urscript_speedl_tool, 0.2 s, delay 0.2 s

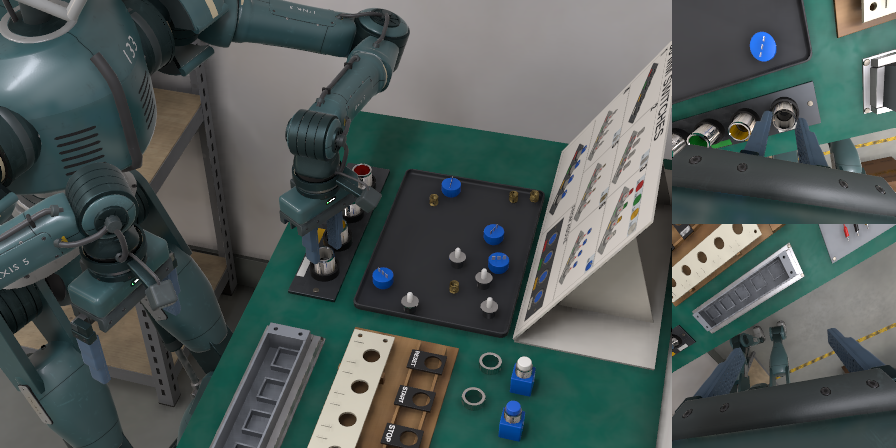R -270 954 839, 0 100 0, -57 0 -82, 110. L -68 1138 1164, 1 100 0, -73 1 -68, 32. Base. Camera 1195, -3 68 73, 100 4 0

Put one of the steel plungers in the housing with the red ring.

speedl(in_tool([0.000, 0.000, 0.000, 0.00, 0.00, 0.00]), a=5) # right
rq_move(0) # right
speedl(in_tool([0.088, -0.101, -0.005, 0.00, 0.00, -0.07]), a=5) # left
rq_move(211) # left
set_base([0.000, 0.000, 0.00])
